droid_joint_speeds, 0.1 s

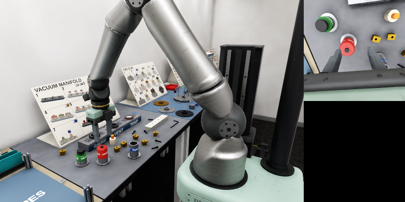R joints 61 28 -31 117 22 40 -15, 63 -445 109, 0 -1 -100, -100 3 0, 56. Torso joints 513. Base. Camera 582 109 494, -81 -50 -31, -53 85 -1

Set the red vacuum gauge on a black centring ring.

[-0.06, 0.03, 0.05, 0.01, 0.01, -0.01, 0.03, 0.49, 0.000, 0.000, 0.000, 0.00]
